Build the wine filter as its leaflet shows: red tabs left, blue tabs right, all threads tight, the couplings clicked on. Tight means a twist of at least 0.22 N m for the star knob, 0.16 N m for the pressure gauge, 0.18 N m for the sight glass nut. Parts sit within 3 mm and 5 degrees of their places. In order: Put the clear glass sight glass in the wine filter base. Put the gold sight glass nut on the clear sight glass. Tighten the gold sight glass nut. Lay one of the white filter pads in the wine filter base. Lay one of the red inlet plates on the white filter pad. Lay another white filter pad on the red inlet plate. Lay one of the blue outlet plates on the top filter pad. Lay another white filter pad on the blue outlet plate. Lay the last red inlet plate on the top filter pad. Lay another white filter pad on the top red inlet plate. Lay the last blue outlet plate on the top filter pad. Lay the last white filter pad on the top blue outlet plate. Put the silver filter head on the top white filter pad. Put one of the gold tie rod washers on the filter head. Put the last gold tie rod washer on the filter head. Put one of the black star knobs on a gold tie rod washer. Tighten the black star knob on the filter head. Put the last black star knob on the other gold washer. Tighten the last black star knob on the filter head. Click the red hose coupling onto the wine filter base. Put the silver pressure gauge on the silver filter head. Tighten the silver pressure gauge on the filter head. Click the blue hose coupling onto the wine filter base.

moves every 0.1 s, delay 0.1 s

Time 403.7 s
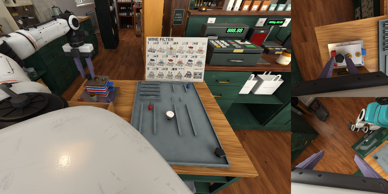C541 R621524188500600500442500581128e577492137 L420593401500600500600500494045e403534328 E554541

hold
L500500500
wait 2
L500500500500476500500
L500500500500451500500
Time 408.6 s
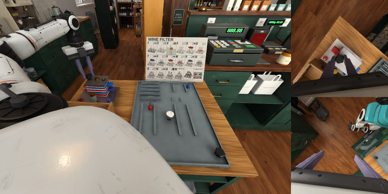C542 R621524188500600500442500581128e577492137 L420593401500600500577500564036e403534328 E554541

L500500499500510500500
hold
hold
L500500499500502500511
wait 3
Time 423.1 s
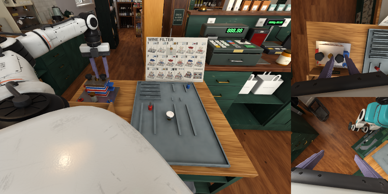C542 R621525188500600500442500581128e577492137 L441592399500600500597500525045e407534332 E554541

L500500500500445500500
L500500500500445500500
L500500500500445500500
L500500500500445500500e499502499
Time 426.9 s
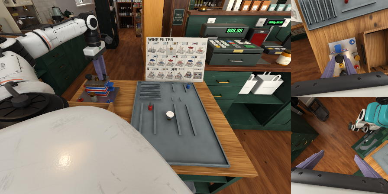C542 R621525188500600500442500581128e577492137 L441592399500600500474500403034e407535332 E554541

L500500500500555500500
L500500500500555500500
L500500499500555500500
L500500499500556500500
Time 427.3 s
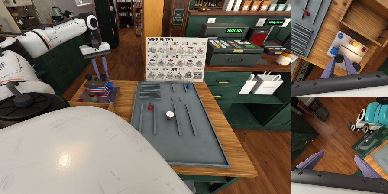C542 R621525188500600500442500581128e577492137 L441592399500600500411500454034e407534332 E554541

L500500499500556500500
L500500499500555500500
L500500499500555500500e500503501
L499500499500555500500
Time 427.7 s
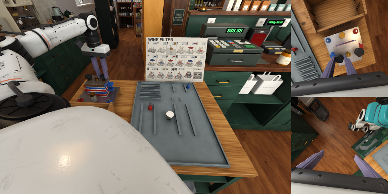C542 R621525188500600500442500581128e577492137 L441592399500600500406500534034e407534332 E554541

L499500499500555500500
L499500499500555500500
L499500500500555500500
L499500500500555500500
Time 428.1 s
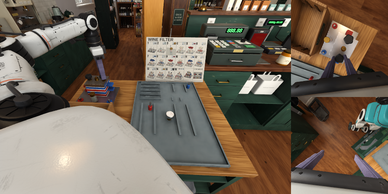C542 R621525188500600500442500581128e577492137 L441592399500600500462500592034e407534332 E554541

L499500500500555500500
L499500500500555500500
L499500500500555500500e500503501
L499500500500555500500
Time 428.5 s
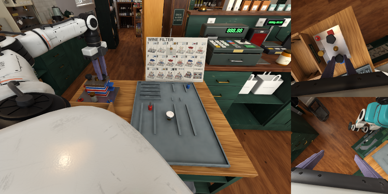C541 R621525188500600500442500581128e577492137 L441592399500600500542500591034e407534332 E554541

L499500500500555500500
L499500500500555500500
L499500500500555500500
L499500500500555500500
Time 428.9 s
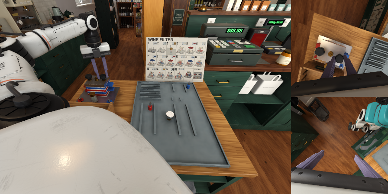C541 R621525188500600500442500581128e577492137 L441592399500600500595500530034e407534332 E554541

L499500500500551500510
L500500500500532500500
L500500500500512500500
hold
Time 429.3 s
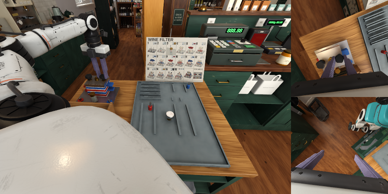C541 R621525188500600500442500581128e577492137 L441593399500600500596500471036e407534332 E554541

hold
L500500500
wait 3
L500500500500477500500
L500500500500454500500e500504501
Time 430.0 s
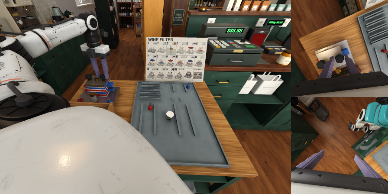C541 R621525188500600500442500581128e577492137 L440593399500600500597500475044e407534332 E554541

L500500500500445500500
L501500500500445500500
L500500500500445500500
L500499500500445500500
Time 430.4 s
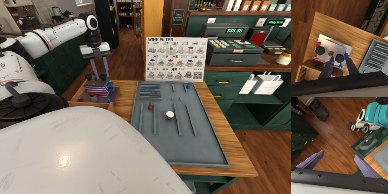C542 R621525188500600500442500581128e577492137 L441592399500600500585500553044e407535332 E554541

L500500500500445500500
L500500500500445500500
L500500500500445500500
L500500500500445500500
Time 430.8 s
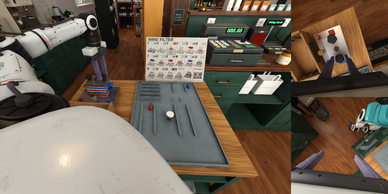C542 R621525188500600500442500581128e577492137 L441592399500600500518500598044e407534332 E554541

L500500500500445500500e500504501
L500500500500445500500
L500500500500445500500
L500500500499445500500
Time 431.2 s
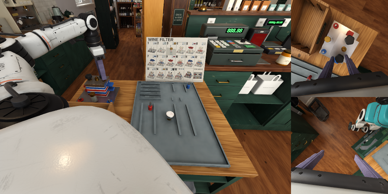C542 R621525188500600500442500581128e577492137 L441592399500600500440499580044e407535332 E554541

L500500500500445500500
L500500500500445500500
L500500500500445500500
L500500500500445499500
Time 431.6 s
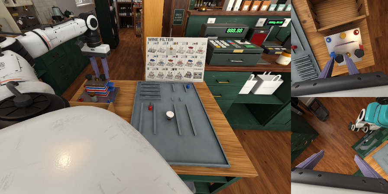C542 R621525188500600500442500581128e577492137 L440592399500600500400500509044e407534332 E554541

L500500500500445499500
L500500500500445500500
L500500500500445500500e500503501
L501500500500445500500
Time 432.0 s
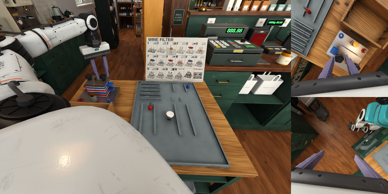C541 R621525188500600500442500581128e577492137 L440592399500600500426500433044e407533332 E554541

L500500500500445500500
L500500500500445500500
L500500500500445500500
L500500500500445500500
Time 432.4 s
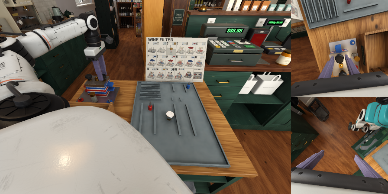C541 R621525188500600500442500581128e577492137 L441592399500600500499500400044e407534332 E554541

L500500500500445500500
L500500500501448500460
L500500500501468500460
L500500500500489499460
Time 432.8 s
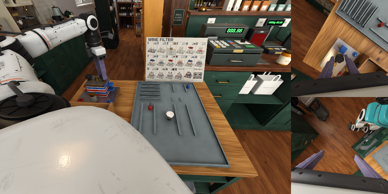C542 R621525188500600500442500581128e577492137 L441593399500600500569501428044e407534332 E554541

hold
L500500500500500500461
hold
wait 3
L500500500500523500500e499504499
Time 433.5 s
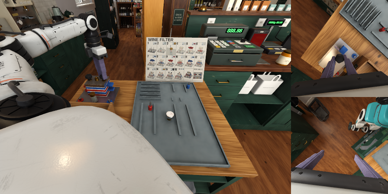C541 R621525188500600500442500581128e577492137 L441593399500600500572500430035e407533332 E554541

L500500500500546500500
L500500500500554500500
L500500500500555500500
L500500500500555500500
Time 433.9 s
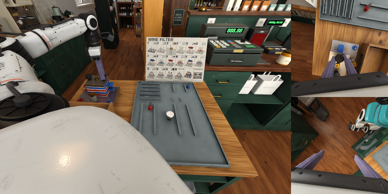C542 R621525188500600500442500581128e577492137 L441592399500600500516500401035e407534332 E554541

L500500500500555500500
L500500500500555500500
L500500500500556500500
L500500500500556500500e499503499
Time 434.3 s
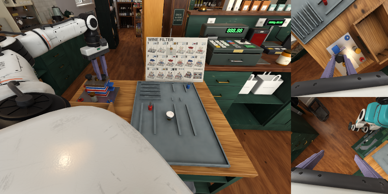C541 R621525188500600500442500581128e577492137 L441592399500600500438500422035e407534332 E554541

L500500499500555500500
L500500499500555500500
L500500499500555500500
L499500499500555500500
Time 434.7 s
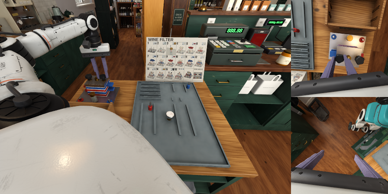C542 R621525188500600500442500581128e577492137 L441593399500600500400500493035e407534332 E554541

L499500499500555500500
L499500499500555500500
L499500500500555500500
L499500500500555500500e499503499
